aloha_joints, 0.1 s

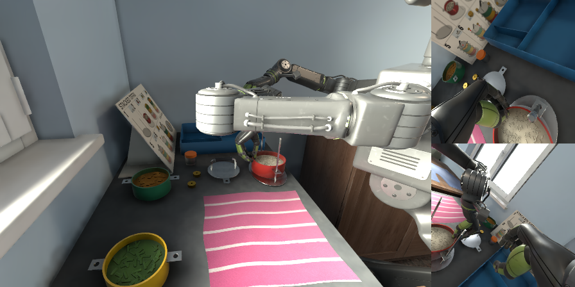R joints 77 27 -63 84 110 -56 -37, 518 39 203, 4 42 -91, 9 90 42, 34, tips 15 22 125, 21 72 125, 4 72 125, -12 72 122, -28 74 109. L joints 91 44 -97 122 71 -94 114, 403 161 58, -26 -17 -95, -77 -57 30, 0, tips 15 -40 124, 21 -52 124, 4 -52 125, -12 -46 120, -28 -50 109. Torso joints 283. Base. Camera -31 707 420, 69 -59 -41, -65 -76 -1
[1.595, 0.773, -1.686, 2.133, 1.231, -1.633, 1.995, 0.00, 0.015, -0.040, 0.124, 0.021, -0.052, 0.124, 0.004, -0.052, 0.125, -0.012, -0.046, 0.120, -0.028, -0.050, 0.109, 1.352, 0.469, -1.107, 1.466, 1.920, -0.986, -0.644, 0.36, 0.015, 0.022, 0.125, 0.021, 0.072, 0.125, 0.004, 0.072, 0.125, -0.012, 0.072, 0.122, -0.028, 0.074, 0.109, 0.283, 0.000, 0.000, 0.000]

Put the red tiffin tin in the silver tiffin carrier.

[1.588, 0.769, -1.688, 2.123, 1.232, -1.630, 1.989, 0.00, 0.016, -0.076, 0.103, 0.019, -0.031, 0.114, 0.005, -0.039, 0.118, -0.012, -0.045, 0.119, -0.028, -0.051, 0.109, 1.352, 0.468, -1.107, 1.463, 1.920, -0.986, -0.645, 0.36, 0.015, 0.023, 0.124, 0.021, 0.071, 0.125, 0.004, 0.071, 0.125, -0.012, 0.072, 0.122, -0.028, 0.074, 0.109, 0.283, 0.000, 0.000, 0.000]
